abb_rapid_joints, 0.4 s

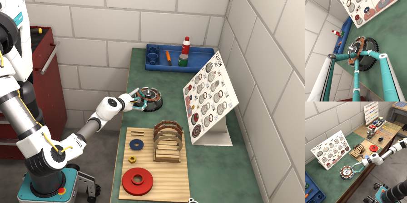R joints 37 30 -88 99 -21 -17 -114, 515 181 70, 48 79 -39, -19 -34 -92, 16, tips 0 -3 198, 16 12 201, -16 12 200. Torso joints 498. Base. Camera 531 -932 977, 2 77 -64, 100 2 7
MoveAbsJ [36.9,30.4,-87.5,99.1,-21.3,-17.2,-114.4], vmax, fine, tool0;
g_MoveTo 15.7;
Set_thumb [0.0,-3.3,197.5];
Set_index [15.8,12.1,200.6];
Set_middle [-15.6,11.8,200.0];
Set_torso [498.1];
Set_base [0.0,0.0,0.0];

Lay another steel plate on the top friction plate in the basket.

MoveAbsJ [39.8,33.2,-90.7,103.3,-18.9,-20.0,-114.1], vmax, fine, tool0;
g_MoveTo 31.4;
Set_thumb [0.0,-18.4,198.9];
Set_index [19.6,11.8,199.7];
Set_middle [-21.6,12.8,199.0];
Set_base [0.0,-0.2,0.0];
